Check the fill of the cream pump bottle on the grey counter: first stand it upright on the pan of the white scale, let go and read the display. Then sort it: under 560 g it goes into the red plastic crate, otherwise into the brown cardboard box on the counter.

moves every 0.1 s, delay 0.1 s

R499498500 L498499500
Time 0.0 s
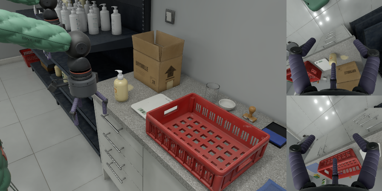C532 R453615406500600500441500581102e382525364 L397604515500600500441500581102e314527490

R498499504
R498500511501501499500
R497502525503502497500
R496504540506503496500
R495506553508505495500 L499498500
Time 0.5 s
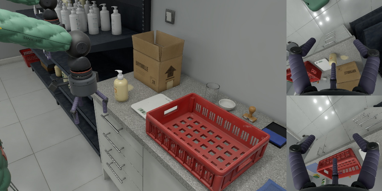C532 R453615409501600501442500581102e382526365 L397604515500600500441500581102e314527490

R495507561510506494500
R495507564511507492500
R494507565511507492500
R494507566512507491500
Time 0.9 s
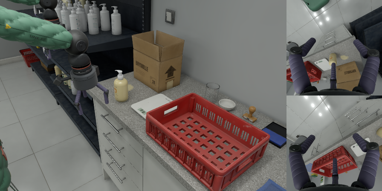C532 R452618429508599511447495585102e384526370 L397604515500600500441500581102e314527490

R494507566513507491500
R495507567514507491500
R495507566514508491500
R495507566514508491500
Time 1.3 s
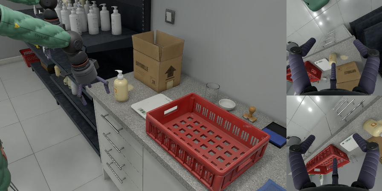C532 R451621451519595522453489588102e386528377 L397603515500600500441500581102e314527490

R495507566513508491500
R495507566513507491500
R496507566513507491500
R497510565513507491500
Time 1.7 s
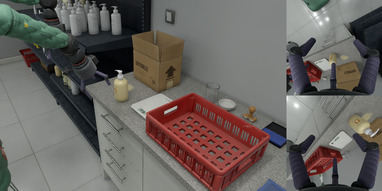C532 R450624474532589533460480590102e388531387 L397603515500600500441500581102e314527490

R500512564512507491500
R504517561511506492500
R509521555511506493500
R511523542509505494500
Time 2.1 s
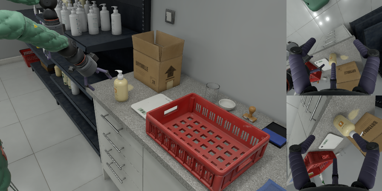C532 R451628496543580541465472590102e389538401 L397603515500600500441500581102e314527490

R511520527507503496500
R509512514
R506505505502501498500
hold
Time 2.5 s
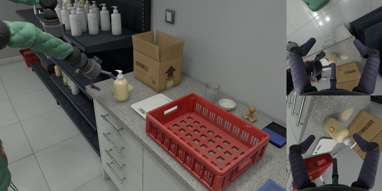C532 R454636507549575546468467589102e391548410 L397604515500600500441500581102e314527490

hold
hold
hold
hold
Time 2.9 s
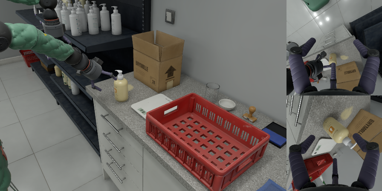C532 R455637508550574546468467589102e391549411 L397603515500600500441500581102e314527490

R499498498
R499497498
R499497498
R499497498
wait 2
R502503502
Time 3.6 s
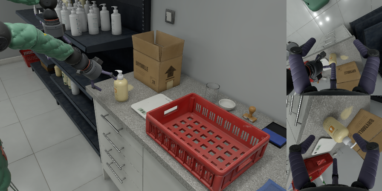C532 R455636508550574546468466589102e391548410 L397603515500600500441500581102e314527490

R506508507
R514519514
R520528520
R523535523
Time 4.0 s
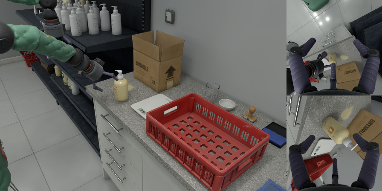C532 R457639510550574546468466589102e393551413 L397603515500600500441500581102e314527490

R523535522
R519528517
R513519512
R507509506
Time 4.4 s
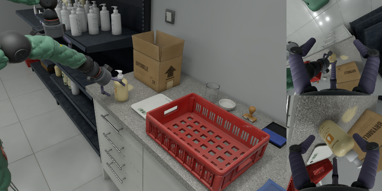C532 R465651517549574545468467589102e398562422 L397604515500600500441500581102e314527490

hold
hold
R500499499500500500475
hold
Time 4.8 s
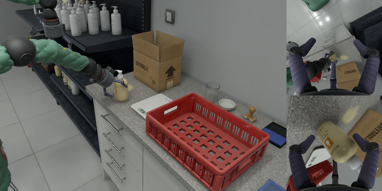C532 R467654519550574546468467589102e400565424 L397603515500600500441500581102e314527490

hold
hold
hold
hold
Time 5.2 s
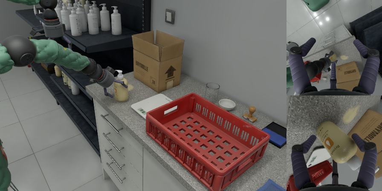C532 R467654519550574546468467589091e400565424 L397604515500600500441500581102e314527490

R499497499
R499494499
R499488499
R500478498
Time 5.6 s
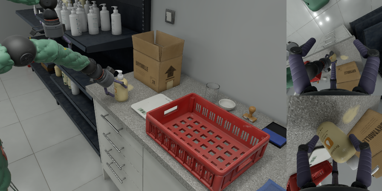C532 R467654519549574545468467589086e400565424 L397604515500600500441500581102e314527490

R503469498
R504470496
R504476496
R503485497
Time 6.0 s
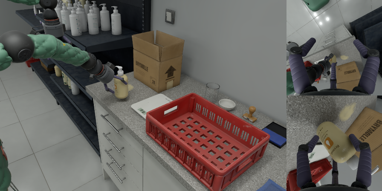C532 R468647519549574545468467589086e399561423 L397603515500600500441500581102e314527490

hold
hold
R500496499501500499500
hold
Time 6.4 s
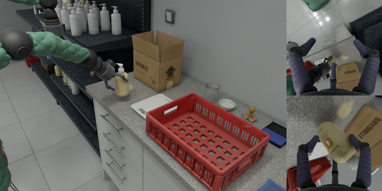C532 R469644518549574545468467589086e400559422 L397604515500600500441500581102e314527490

hold
hold
R503494496
R510492493
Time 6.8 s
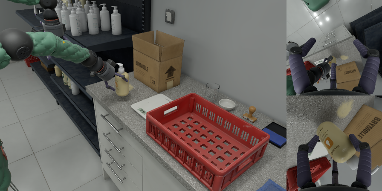C532 R469644518550574546468467589086e400559422 L397603515500600500441500581102e314527490

R524491487501502499500
R538492481501504500500
R549494477501506500500
R555495474501508499500
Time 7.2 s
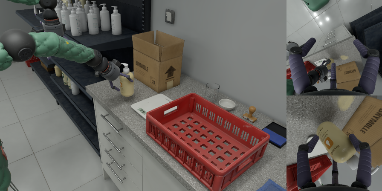C532 R478642514551574545471466589086e402559420 L397603515500600500441500581102e314527490

R557497473500508499500
R558497472500508499500
R556499472500506499500
R553503474
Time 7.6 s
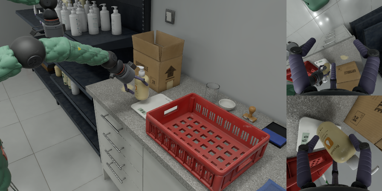C532 R498642505554574539479467592086e410564419 L397603515500600500441500581102e314527490

R541510479
R529514485
R514515491
R505511496
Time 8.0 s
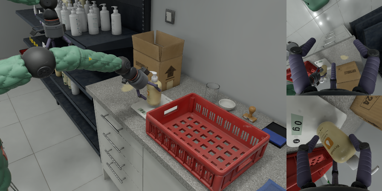C532 R512647498555574539480467592086e416572418 L397604515500600500441500581102e314527490

R500505499
hold
hold
hold
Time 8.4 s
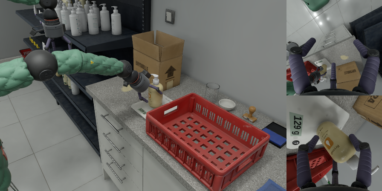C532 R513649498556574539480467592086e418575418 L397603515500600500441500581102e314527490

R498499499500500500516
hold
hold
hold
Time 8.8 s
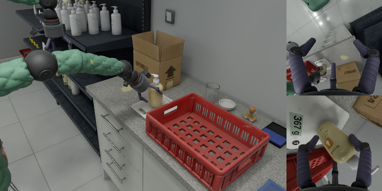C532 R513649498556574539480466592086e418575418 L397603515500600500441500581102e314527490

hold
hold
R497497498
R493492496
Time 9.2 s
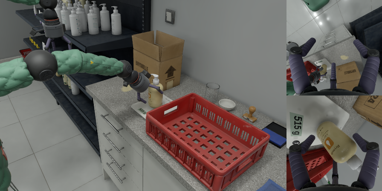C532 R513649498556574539480466592102e418575418 L397603515500600500441500581102e314527490

R487483491
R480474486
R478470484
R480474486
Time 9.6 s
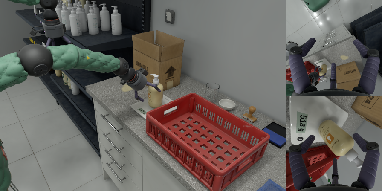C532 R509644495556573539480466592102e416569415 L397603515500600500441500581102e314527490

R486483491
hold
R497496498
hold
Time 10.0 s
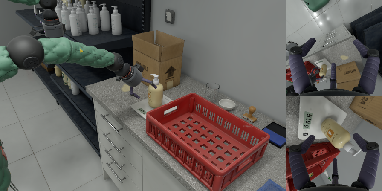C532 R504638492556573539480466592102e412561411 L397603515500600500441500581102e314527490

hold
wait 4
R498499500
hold
hold
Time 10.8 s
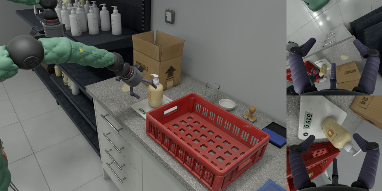C532 R504638492556574539480467592102e412561411 L397603515500600500441500581102e314527490

hold
R502503502
R507509505
R514519510
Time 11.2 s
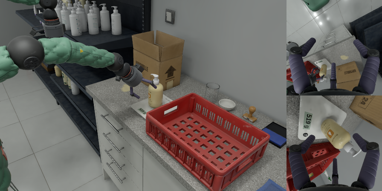C532 R505639493556574539480467592102e412562411 L397603515500600500441500581102e314527490

R519524514
R518524513
R514518510
R508508506
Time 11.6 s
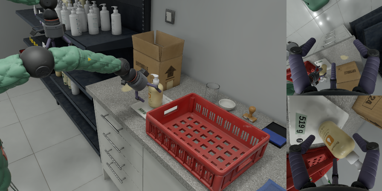C532 R511647497555574538481467592102e416571416 L397604515500600500441500581102e314527490

hold
hold
R498499499500500500475
hold
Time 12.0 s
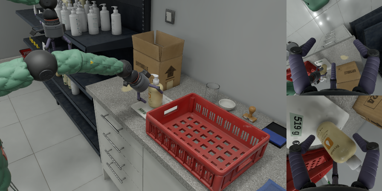C532 R513649498556574538480467592102e417575418 L397603515500600500441500581102e314527490

hold
hold
hold
hold
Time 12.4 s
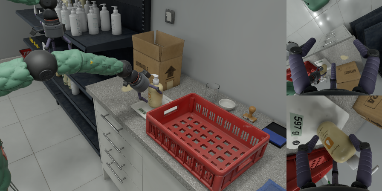C532 R513649498556574538481467592086e417575418 L397603515500600500441500581102e314527490

R498498500
R498494500
R499489499
R500479498
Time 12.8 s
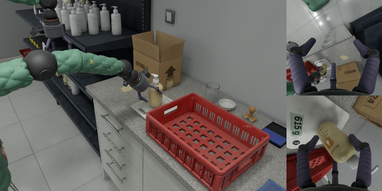C532 R512649498555574538481467592086e417575418 L397604515500600500441500581102e314527490

R502469496
R502468495
R501475494
R500485496
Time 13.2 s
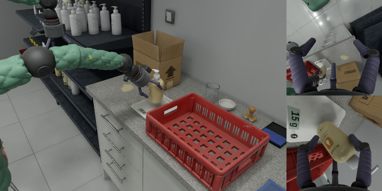C532 R513641497555574538481467592086e417571417 L397603515500600500441500581102e314527490

hold
R499495499501500499500
R499496499
hold
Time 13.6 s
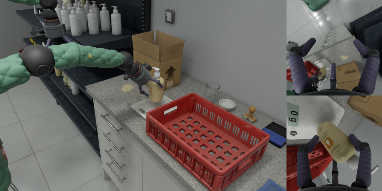C532 R513639497555574538481467592086e417570416 L397604515500600500441500581102e314527490

hold
hold
R498489499
R498480499501501499500
R499462498501503499500
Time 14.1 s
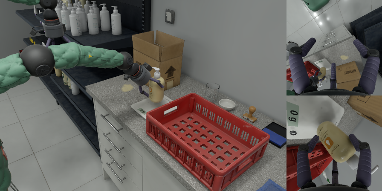C532 R514639496555574539481467592086e417570416 L397604515500600500441500581102e314527490

R501448495500506499500
R507443485500510500500
R513448474500513500500
R521464461501517500500
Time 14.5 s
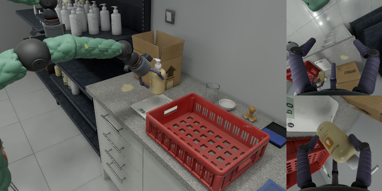C532 R515625495558574535486467593086e414564416 L397603515500600500441500581102e314527490

R527478451501519499500
R531489445500521499500
R532495443500521499500
R533496443500520499500
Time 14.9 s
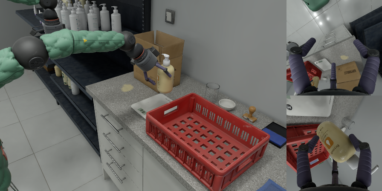C532 R523616480563574523506466594086e415563412 L397603515500600500441500581102e314527490

R532498443500519499500
R530506445500516499500
R527516449500513499500
R520533461e516521491
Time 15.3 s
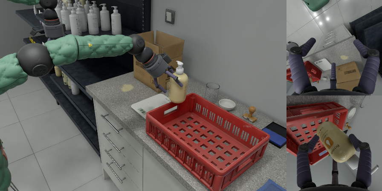C532 R535617461567574507527466590086e419567409 L397603515500600500441500581102e314527490

R513547473500504499500e513524493
R506558486e512526497
R501560495e510528501
R498552499e509525503
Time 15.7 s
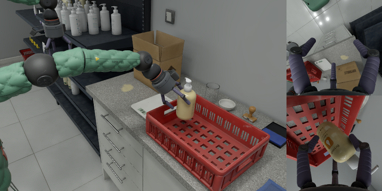C532 R541632450567574503533466588086e423574405 L397603515500600500441500581102e314527490

R496541501
R497526500
R497516500
hold
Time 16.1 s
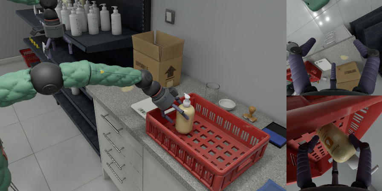C532 R541649450567574503533466588085e426580406 L397603515500600500441500581102e314527490

R497501500
hold
hold
R498500500500500501516
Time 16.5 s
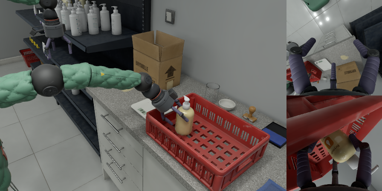C532 R541650450568573503533466588086e426581406 L397603515500600500441500581102e314527490

hold
hold
hold
hold
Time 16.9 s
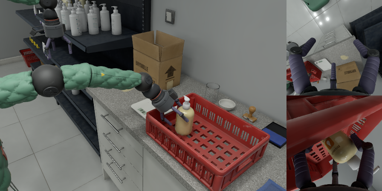C532 R541651450567574503533466588099e426582406 L397603515500600500441500581102e314527490

hold
R498497499
R497492499
R496484500
R493470500
